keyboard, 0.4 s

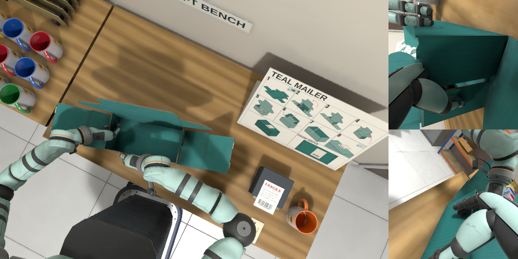R -212 991 -11, 0 100 0, -95 0 30, 81, tips 13 -11 103, 18 89 104, 3 90 106. L -310 1026 126, 16 79 59, -96 -1 27, 0, tips 13 -35 104, 17 -44 105, 3 -43 105. Base. Camera 1090, -1 99 11, 100 1 0

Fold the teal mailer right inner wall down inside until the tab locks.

R> d6 r41 s16 e1 middle 0 0 -1
